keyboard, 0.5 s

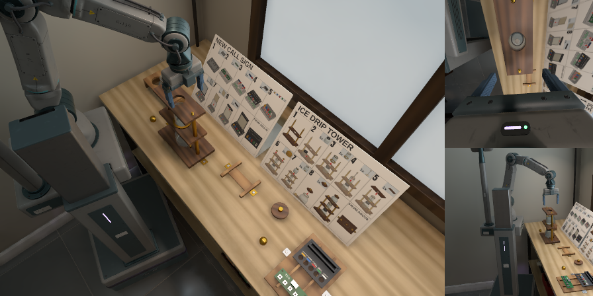R -118 755 677, 1 100 0, 77 -1 63, 100. Base. Camera 1095, -1 84 54, 100 1 0

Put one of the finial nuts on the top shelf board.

> d3 r3 s4 B -1 0 0.0
